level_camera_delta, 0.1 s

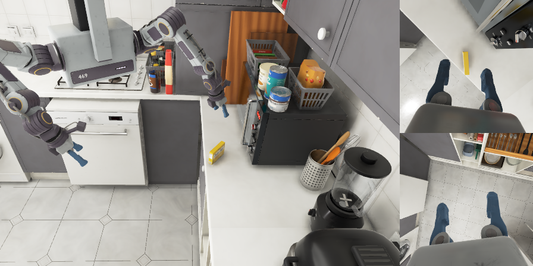R -373 651 704, 44 88 21, 48 -3 -88, 72. L 128 690 1075, 29 93 21, 59 0 -81, 58. Base. Camera 957, 3 61 79, 100 -5 0

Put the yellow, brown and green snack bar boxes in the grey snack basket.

R500500500500500500500 L483555465500483500500 B500500500
